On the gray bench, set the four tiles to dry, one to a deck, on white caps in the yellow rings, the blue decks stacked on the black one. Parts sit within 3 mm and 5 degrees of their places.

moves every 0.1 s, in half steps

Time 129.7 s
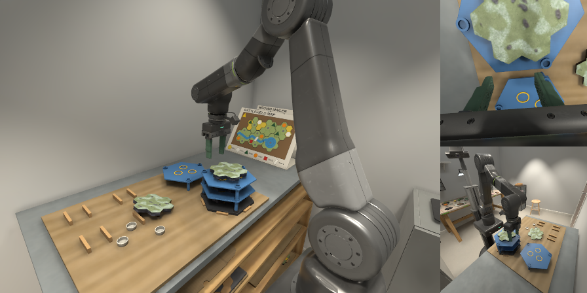C519 R498574439499600500435499424060e536469365

R454526583500500500472
R454530583
R456532583502500499500
R457534580
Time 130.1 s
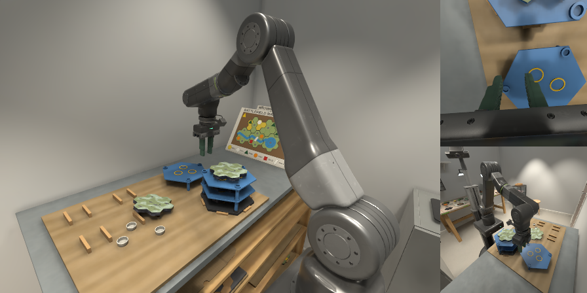C519 R488581458500600500435500424033e526481381

R459542575500500500500
R464550566
R478548541
R490536517
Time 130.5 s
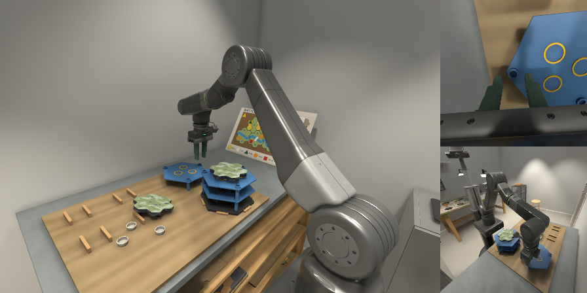C519 R481591470500600499435499424033e518494393

R497518503
hold
hold
hold
R501514497
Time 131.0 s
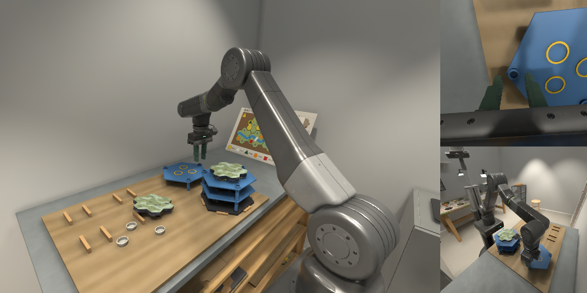C519 R481593470500600500435499424033e517496394

R499528498
R499530498
R501522497
R501510497
